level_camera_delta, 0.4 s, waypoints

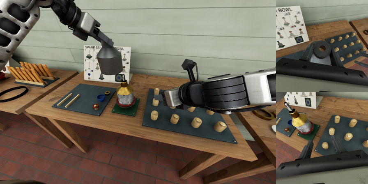R 108 253 289, -29 65 70, 92 0 38, 57. L -135 83 441, 51 65 56, 74 0 -67, 48. Camera 445, 0 63 78, 100 0 0

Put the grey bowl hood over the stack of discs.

R500500500500500500500 L558502473500508500490
